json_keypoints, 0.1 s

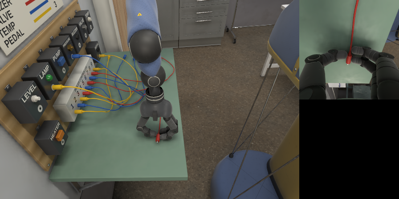R 577 70 803, 0 11 -99, -100 3 0, 9, tips 0 -16 159, 15 15 159, -15 16 160. Base. Camera 534 523 1410, 10 -73 -67, -99 -4 -9
{"arm": {"points": [577.3, 57.3, 921.9, 592.2, 69.6, 802.5, 562.7, 70.5, 802.6], "thumb": [0.0, -16.2, 158.5], "index": [15.2, 15.1, 158.7], "middle": [-15.2, 16.5, 160.3]}, "base": [0.0, 0.0, 0.000]}

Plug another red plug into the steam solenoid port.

{"arm": {"points": [577.7, 56.9, 920.5, 591.9, 69.5, 801.2, 563.9, 70.4, 801.2], "thumb": [0.0, -18.2, 158.5], "index": [15.2, 12.1, 159.7], "middle": [-15.2, 16.5, 159.3]}, "base": [0.2, 0.0, 0.000]}
